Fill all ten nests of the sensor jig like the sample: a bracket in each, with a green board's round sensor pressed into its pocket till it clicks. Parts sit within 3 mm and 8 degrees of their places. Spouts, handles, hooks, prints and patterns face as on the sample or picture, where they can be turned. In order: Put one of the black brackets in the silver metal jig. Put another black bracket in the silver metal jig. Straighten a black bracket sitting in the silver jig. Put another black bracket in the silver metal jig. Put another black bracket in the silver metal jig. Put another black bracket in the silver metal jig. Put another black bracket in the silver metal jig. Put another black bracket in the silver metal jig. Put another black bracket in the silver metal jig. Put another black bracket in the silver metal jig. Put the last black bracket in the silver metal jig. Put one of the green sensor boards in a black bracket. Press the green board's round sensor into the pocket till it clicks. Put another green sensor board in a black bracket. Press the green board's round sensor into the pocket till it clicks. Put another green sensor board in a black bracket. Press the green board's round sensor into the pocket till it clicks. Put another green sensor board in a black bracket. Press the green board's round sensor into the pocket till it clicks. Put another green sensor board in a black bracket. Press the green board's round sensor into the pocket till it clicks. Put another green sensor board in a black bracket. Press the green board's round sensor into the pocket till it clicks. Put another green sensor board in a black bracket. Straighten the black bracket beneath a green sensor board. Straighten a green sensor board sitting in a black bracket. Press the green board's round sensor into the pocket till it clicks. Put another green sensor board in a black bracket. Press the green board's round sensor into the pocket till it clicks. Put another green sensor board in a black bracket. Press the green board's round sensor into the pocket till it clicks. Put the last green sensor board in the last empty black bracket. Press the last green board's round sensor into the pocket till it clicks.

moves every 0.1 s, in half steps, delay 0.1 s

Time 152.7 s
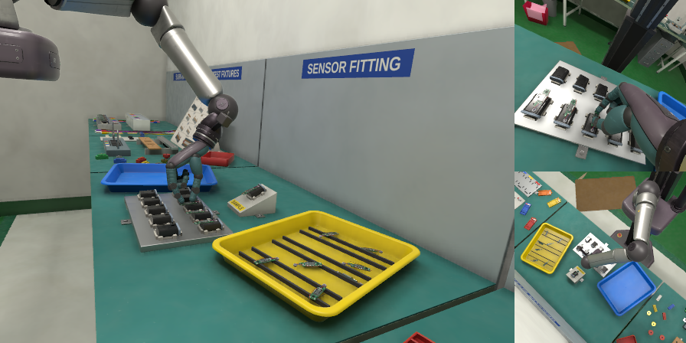C514 R463563434516597482407508463006t515532625i515562626m507544574r490540565l478540558e425449483

R499490496i500507500
Rl500499501
hold
hold
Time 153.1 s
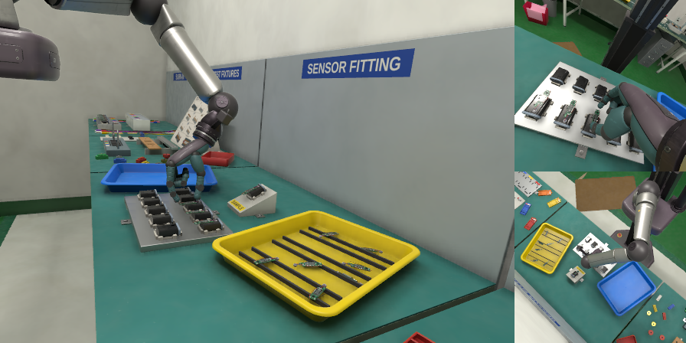C514 R463562433516597482407508463020t515523625i515571626m507544574r490540566l479539560e424448484

hold
R502498499502500506500
R504498500502500512500
R507498502503500520500
R508498504502502523500
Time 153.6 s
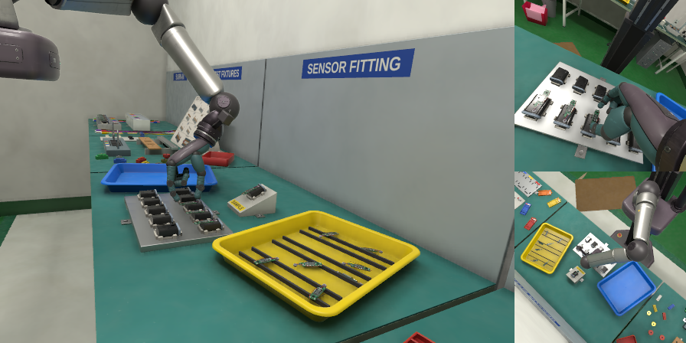C514 R463562434512598483407505463020t515522625i515571626m507544574r490540566l479539560e427449482

R506498504503502525500
R506498504503502525500
R505502502503500520500
R504506500503500514500
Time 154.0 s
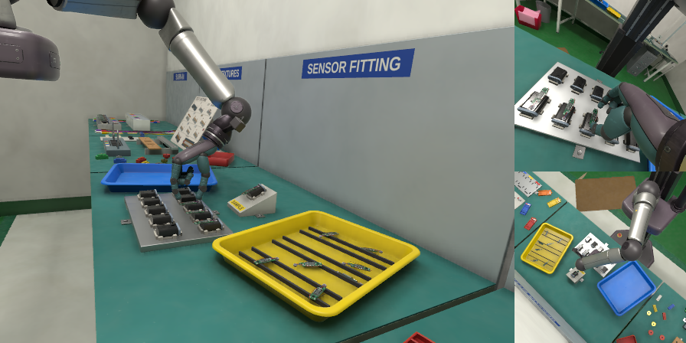C514 R464562435498599484407492464020t515522625i515571626m507544574r490540566l479539560e432452478

R502512499
R500512500
R499510498
hold
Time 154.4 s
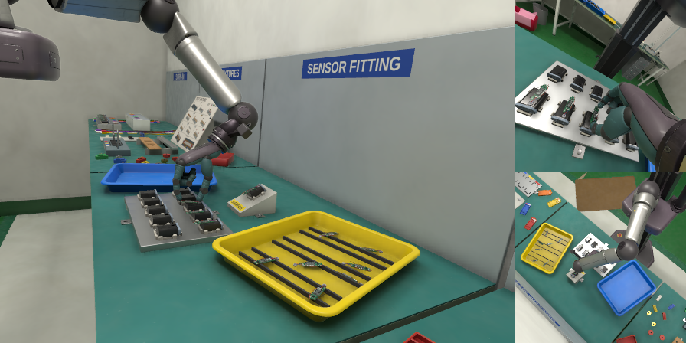C514 R465563435494599485407489464019t515523624i515571626m507544574r490540566l479539560e434454477

R497508497
Rt500498500
hold
Rt500497500
R497496497t499497501
R497476497
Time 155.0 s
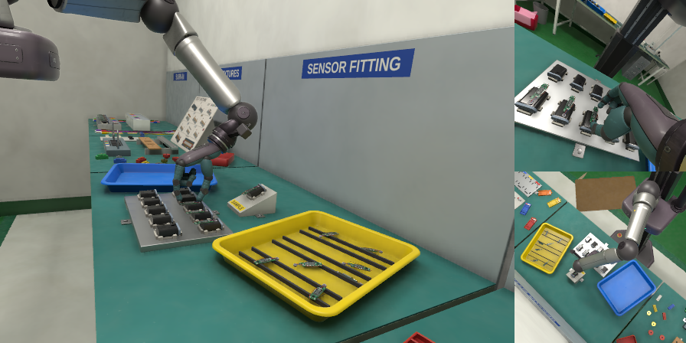C514 R465563435494599485407489464019t515523624i515571626m507544574r490540566l479539560e434454477

R505462490500512500500t499510501i500489500
R517454477500534496500t500505499i500495499m500500499l500500499
R530464459502558493500t501510498i501490498m500500497r500500498l500501498
R539480449501574491500t501501499i500498499m499500500r500499500l501500500
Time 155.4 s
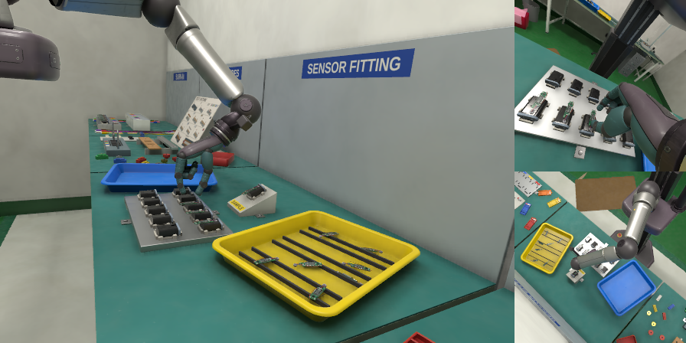C514 R466558434494599486404490474011t515528624i515564625m507544574r490540566l478539559e435450476

R541492444501582491500t500505499i500495499m499500500r500500499l501500500
R543498443502584489500t501508498i501492498m500500498r500501498l500500498
R542498442502586489500t500501501i500499501m500500501r500500501l500500501
R543498443503586490500t500500502l500500501
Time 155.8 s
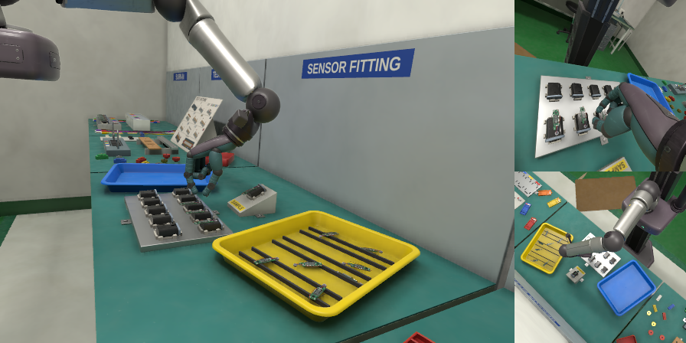C514 R473556425493599489402496521000t516535623i516557623m506544572r490541564l479539558e446449463

R543500443502586493500t500498501i500502501m500500502r500500501
R543500443502586493500t500499500i500501500r500500501
R543500443502588493500t500501500
R543498443502588493500
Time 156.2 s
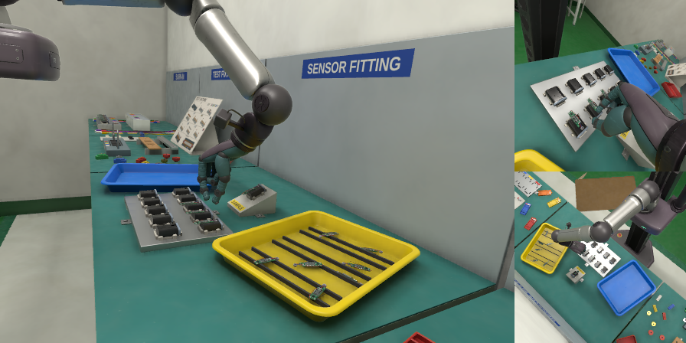C514 R481556415493600493425499566004t515533624i516560625m506544574r490540566l479539559e455448447

R543498443502586495500
R543498443502586495500
R544498445503586497500
R541500444501586497500
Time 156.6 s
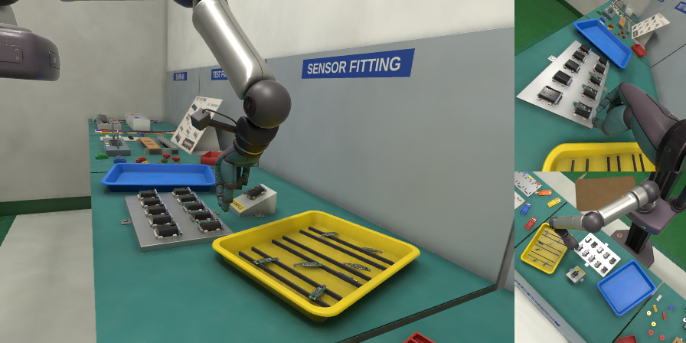C514 R488556406494600498468500595003t515534624i516560625m506544574r490540566l479539559e460447433

R541500444502586499500
R541500444502586499500
R544498445502586499500
R544498445503586501500
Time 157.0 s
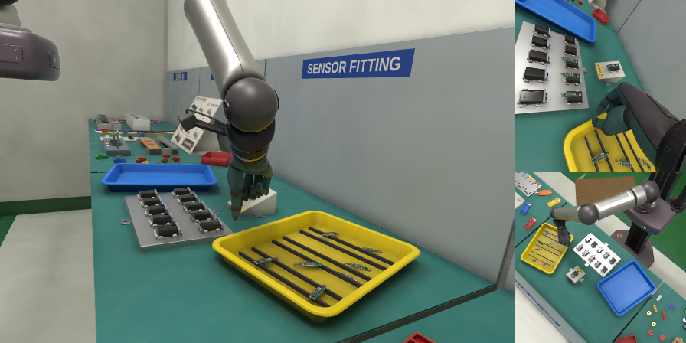C514 R496556397494600502519499598003t515534624i516560625m506544574r490540567l479539559e462445422

R544498445501586502500
R541498444501588504500
R540500447501586504500
R538504447502582506500
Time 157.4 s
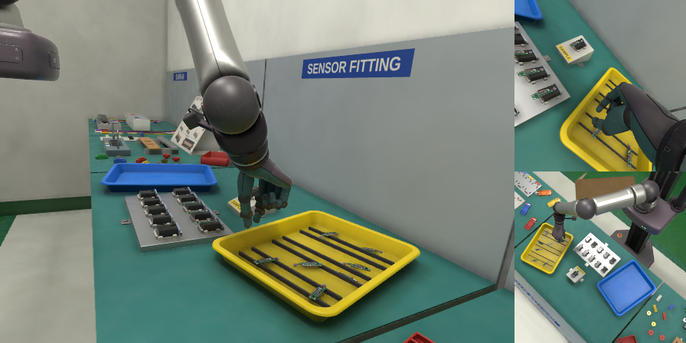C514 R504556387494600506565499576003t515534624i516560625m506544574r490540567l479539559e463443415

R531516457501568504500
R522534473501546502500
R510538488500524500500
R502528495
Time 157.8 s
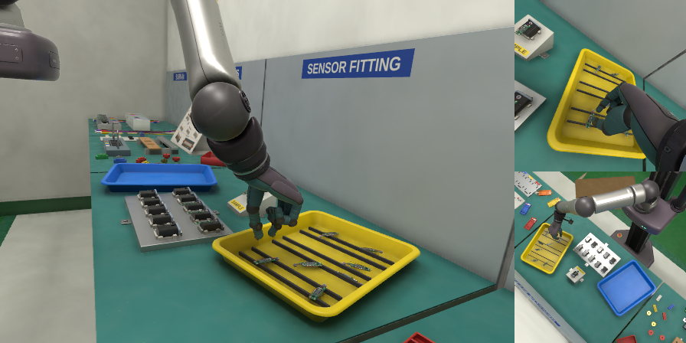C514 R509560381494599510588500547003t515534624i516560625m506544574r490540567l479539559e463443412

hold
hold
R498498501
hold
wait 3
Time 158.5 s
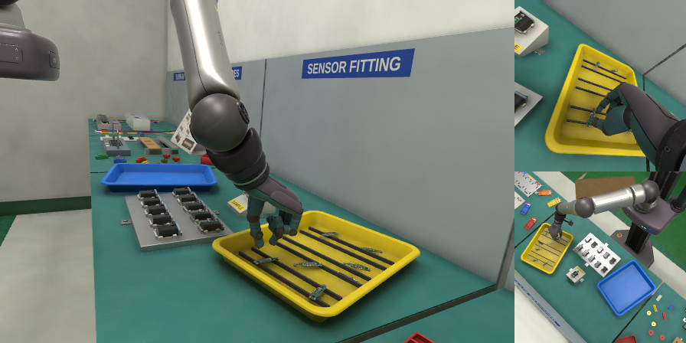C514 R509562380495599510589500545003t515534624i516560625m506544574r490540567l479539559e463445411

R497498503
hold
hold
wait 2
R498514501
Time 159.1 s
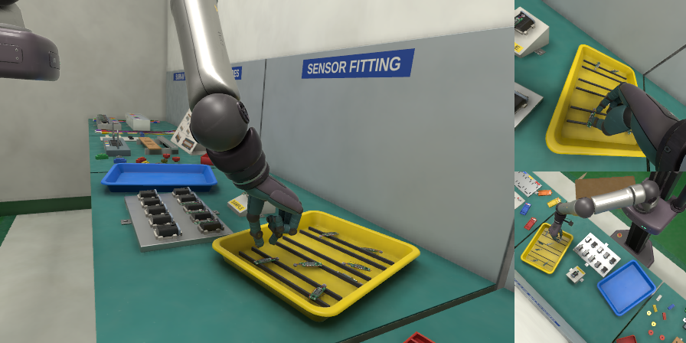C514 R509562381495599510589500546003t515534624i516560625m506544574r490540567l479539559e463445411

R498530501
R498540501
R497536499
R497522499500500500500
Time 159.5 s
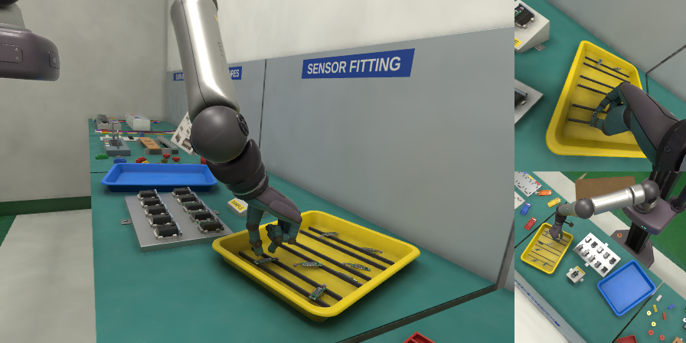C514 R509567381495599510589500546003t515534624i516560625m506544574r490540567l479539559e463448410

hold
R498502501
Rt499499500i499500501
hold
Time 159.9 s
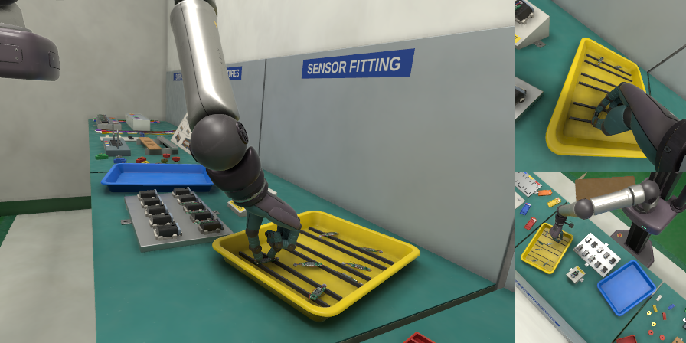C514 R509569381494599510589500546003t516534624i516560625m506544574r490540567l479539559e464451410

Ri499501501
hold
hold
Rt500505500i501495500
hold
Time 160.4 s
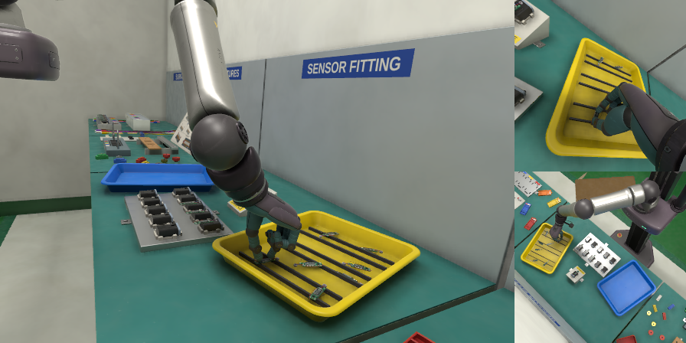C514 R509569381495599510589500546003t515533624i516559626m506544574r490540567l479539559e464451410

Rt500505500i501494500
Rt500505500i501494499
Rt500505500
Rt500501499
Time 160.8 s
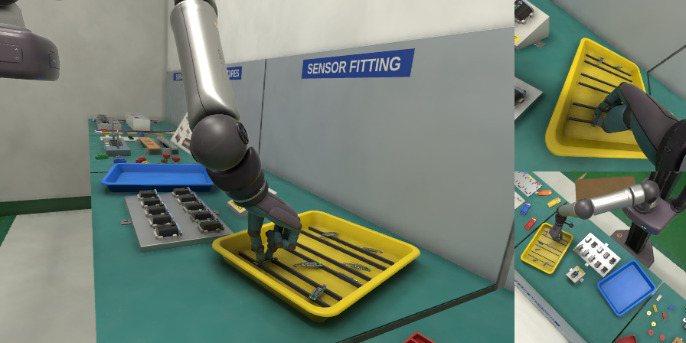C514 R509569381495599510589500546000t515538625i517554626m506544574r490540567l479539559e464451410

Rt501506498i501493498m500500499r500500499l500500499
Rt501510496i502488496m500500497r500500497l500500497
Rt501513496i502486495l501500497
Rm500500497r500500497
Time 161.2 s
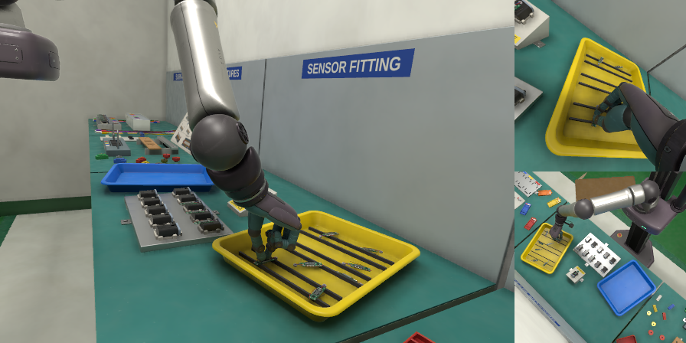C514 R509569381495599510589500546000t515539624i517552626m506544573r490540565l478539558e464451410

Rm500500497r500500497l501501498
Rm500500497r500500497l501501498
R498498501
R497492499m500500497r500500497l500500498
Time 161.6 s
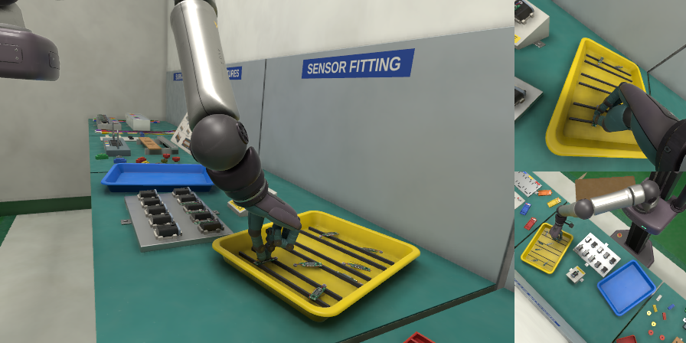C514 R509569381494599510589500546000t515539625i517551626m506544569r490540562l479540555e464451410

R497482499
R497470499m500500497r500501497l500500498
R498468501
Rt502513495m500500497l500501498
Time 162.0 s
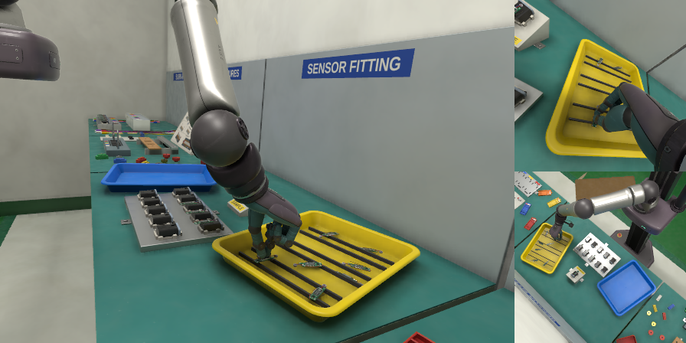C514 R509566380494599510589500546000t514539625i517551626m506544565r490540558l479540553e463448410

Rm500501498r499501499
hold
hold
R496478501r500501499l500501500
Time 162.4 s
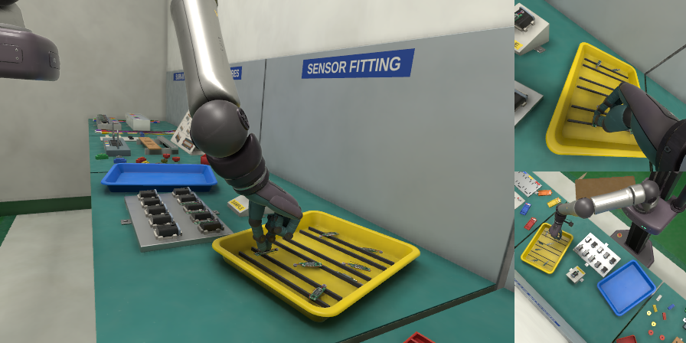C514 R509564381494599510589501546000t514539624i517551626m506545563r490541557l478541551e463447411

R492460507
R469452537500502500500
R442460573
R416476606503504501500
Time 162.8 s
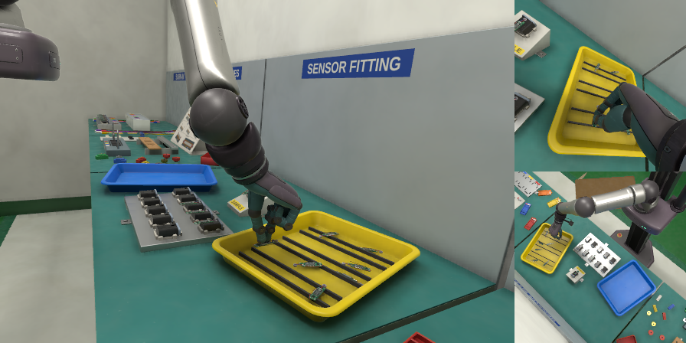C514 R508560382495599510589500545000t514539624i517551626m506545563r490542556l478542551e463442413

R402488622503504501500e478448585
R396496628504506500500e475458588
R395498631e471466590
R395500631504504500500e469470588
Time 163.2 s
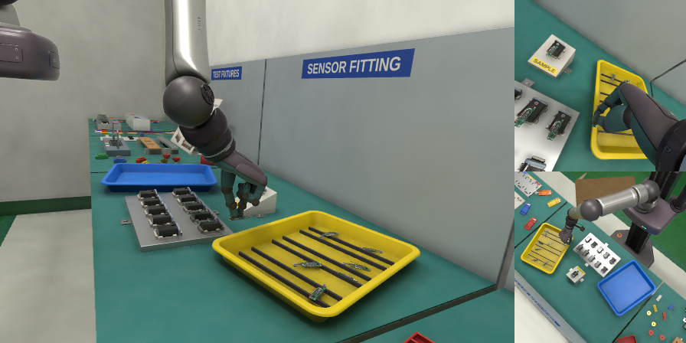C514 R491557404495599512591500542000t514539624i517551626m506545563r490542556l478542551e458431430

R395498631503504501500e463476590
R393500631503506501500e459482590
R395500631e452486595
R397500626503504501500e449492592
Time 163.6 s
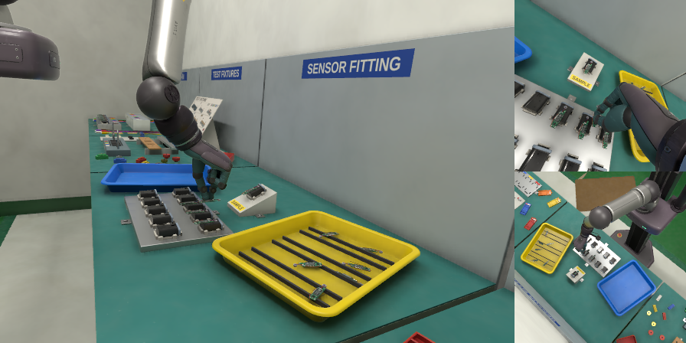C514 R476557424495599513592499540000t514539624i517551626m506545563r490542556l478542551e453428442

R406502614504504500500e448498590
R431514583e464514569
R457526552e481528546
R480526522e496528523
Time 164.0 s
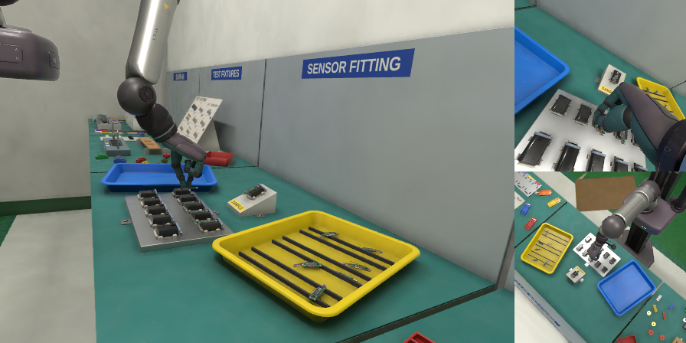C514 R459558445495599515593499538000t514539624i517551626m506545563r490542556l478542551e444429459

Re501516508
R497504499500500500500
hold
hold
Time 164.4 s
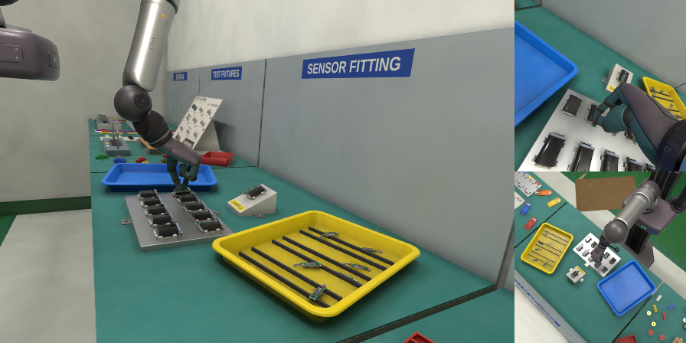C514 R458561447495599515593499538000t514539624i517551626m506545563r490542556l478542551e444431460

hold
hold
hold
R501500497
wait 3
R497504499500502500500
R497510499497504499500
R497514499
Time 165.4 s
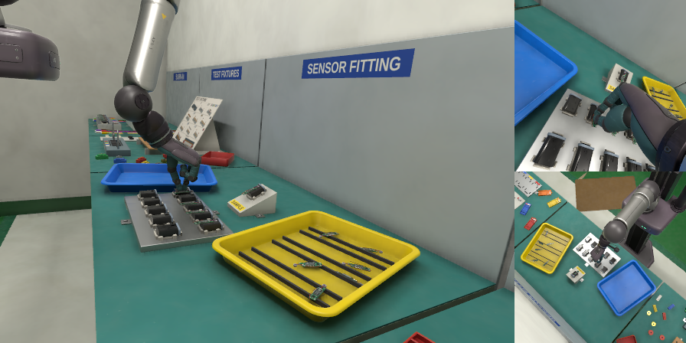C514 R458561447495599515593499537000t514539624i517551626m506545563r490542556l478542551e444431460

R499514498
hold
Ri502488495r500501499
Rt501508497i501493497m500500502r500500501l501499501
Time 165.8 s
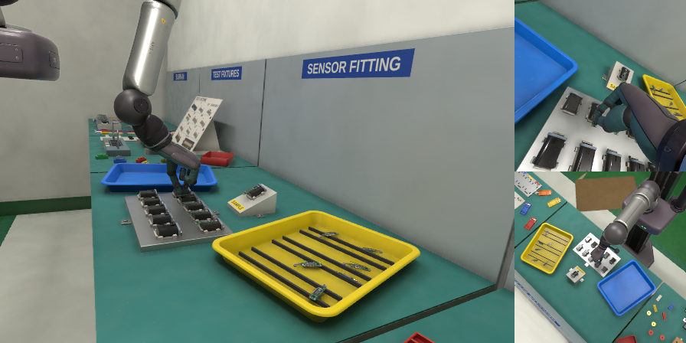C514 R458563447496599514593499536000t514539624i517551626m506545563r490542556l478542551e444433461

Rt501501499i500503500m500499507r500499504l501497503
Rt501495500i499509501m500500508r500499506l501498507
Rt501494500i499509500m500500506r500499505
Ri499509500m500500505l500500504
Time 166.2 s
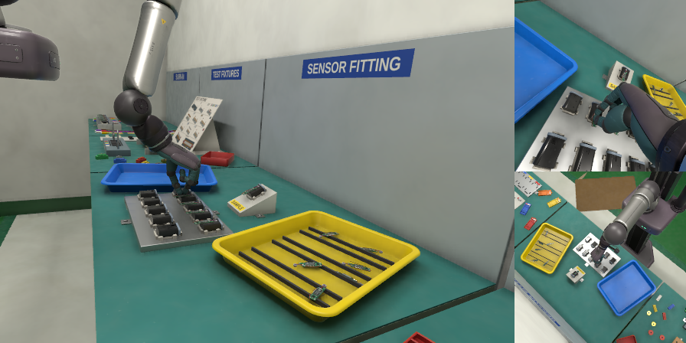C514 R458563447496599514593499536000t515538624i517554625m506544569r490541560l479539555e444433461

Rm500500502r500500502
Ri499505500m500500502r500500502l500500502
R499498498t500494500i499509499m500499501r500500502
R499494498t500489500i499514499m500499501r500500502
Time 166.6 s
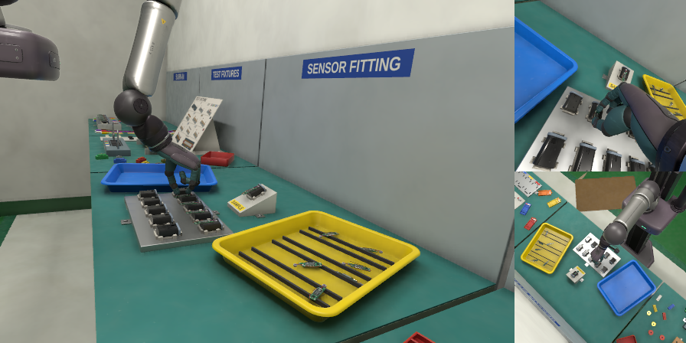C514 R458563447496599514593499536005t515533624i516562625m506544574r490541564l479539559e444433461

R497490499i500509500
R497490499i500503501r500499501
hold
hold
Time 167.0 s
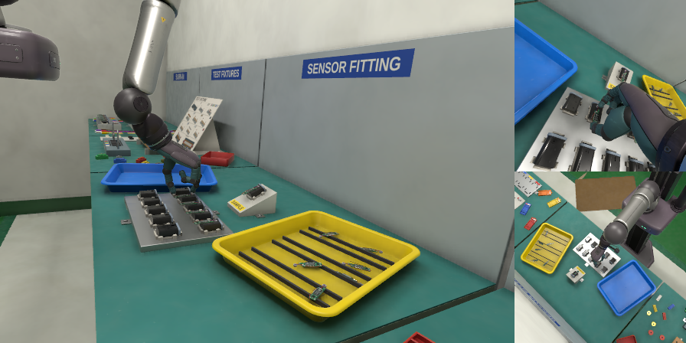C514 R458562447496599514593499536020t515523624i515573625m506543574r490541566l479539560e444432461

Ri500499500
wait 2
R500498500495500504500
R500498500490500508500
R501496504485498512500
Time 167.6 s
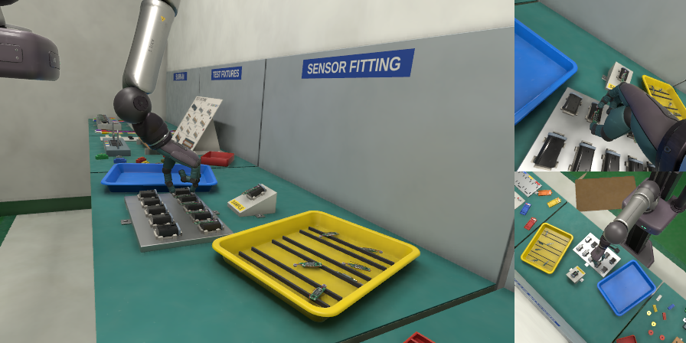C514 R458562447495599513593500536021t515522624i515572625m506543574r490540566l479539560e444432461

R499496503483498513500
R501500504485498510500
R499506503488500507500
R500512500
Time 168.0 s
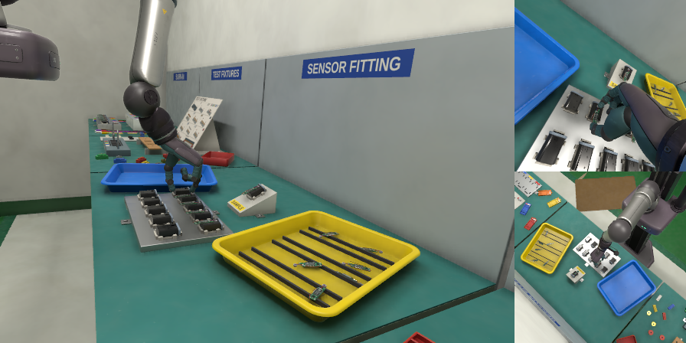C514 R457562448489599504593509536021t515522624i515572625m506543574r490540566l479539560e440426462

R499514498497500503500
hold
R497510497
hold
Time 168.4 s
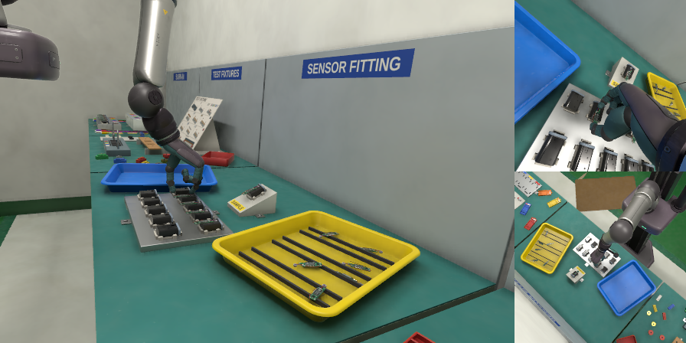C514 R458563448487599501593511536020t515522624i515570625m506543574r490540566l479539560e440427463

Ri499502501
hold
Ri499503501
R494498496
R494484496
R497458497i500504501
R499430498i500501500
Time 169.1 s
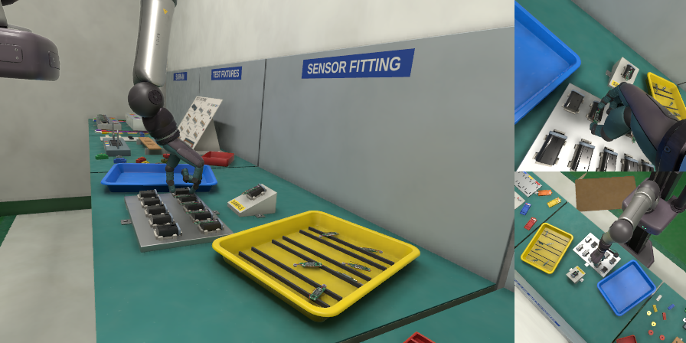C514 R457563448487599501592512536021t515522624i515572626m506543574r490540566l479539560e440426463

R499418496i500499500
R499426496
R499448498
R499472498500500500500
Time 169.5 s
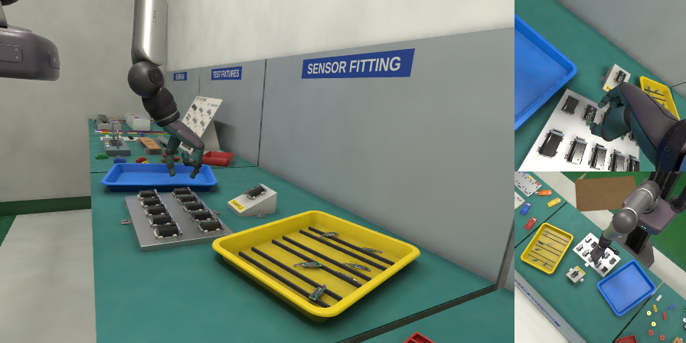C514 R457551448487599501592512536021t515522624i515572626m506543574r490540566l479539560e435413459

hold
hold
hold
B501500500
B509496500
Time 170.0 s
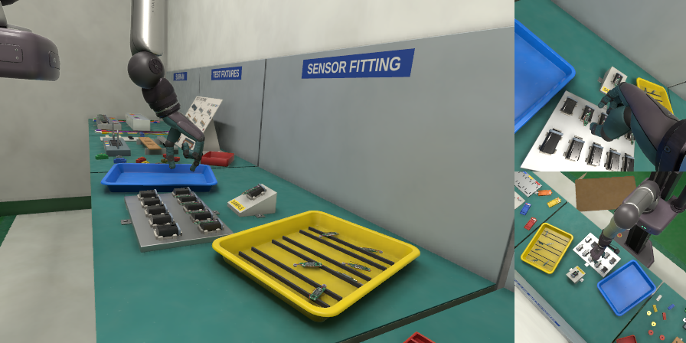C514 R457547448486599501592512536021t515522624i515572626m506543574r490540566l479539560e434409457

B521491500
B531486500
B530487500
B519492500
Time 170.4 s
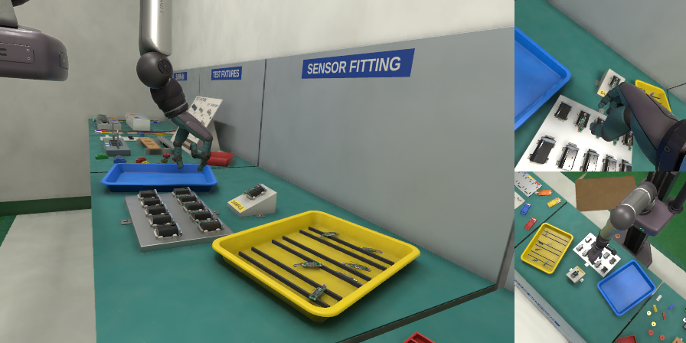C514 R467547448487599501592512536021t515522624i515572626m506543574r490540566l479539560e445409458

hold
hold
hold
hold
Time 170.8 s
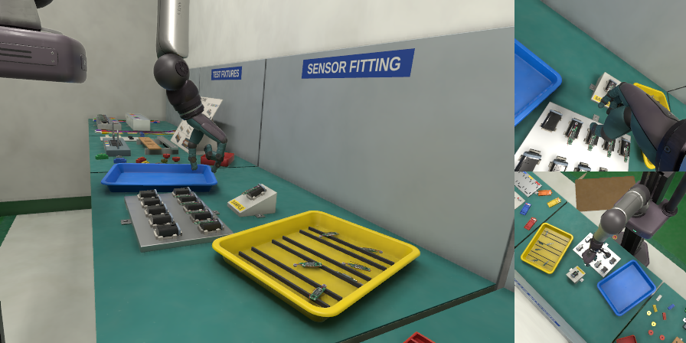C514 R470547448487599501592512536021t515522624i515572626m506543574r490540566l479539560e446409458

hold
hold
hold
R514498491499504498500t500502500i500496499
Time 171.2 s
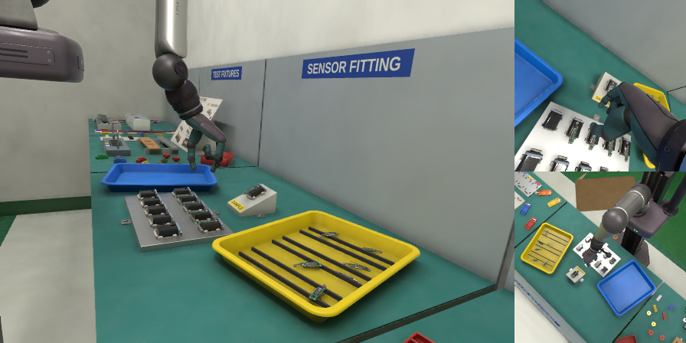C514 R470547449486599501592512536021t515522624i515572626m506543574r490540566l479539560e446409458

R535498480501508497500t500511500i500493499
R570500463500514496500i501490500
R598500447502520493500t500502500i500497500l500500499
R621500434502524493500t500505498i501492498m500500498r500501498l500500498
